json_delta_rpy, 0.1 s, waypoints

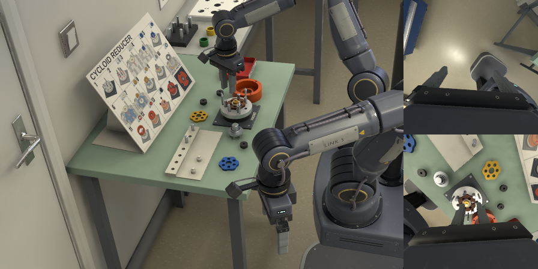R 491 -185 117, 1 -1 -100, 86 -51 1, 27. L 202 461 200, 0 0 -100, 47 -88 0, 110. Base. Camera -10 1367 1186, 29 -74 -61, -95 -30 -9

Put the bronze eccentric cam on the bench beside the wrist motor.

{"right": {"position": {"x": -19.3, "y": -4.6, "z": -16.3}, "rotation": {"roll": 0.7, "pitch": 1.0, "yaw": 0.2}, "grip": 0.23}, "left": {"position": {"x": 0.1, "y": 0.0, "z": 0.1}}, "base": {"forward": 0.1, "left": -0.1, "turn_left": 0.0}}
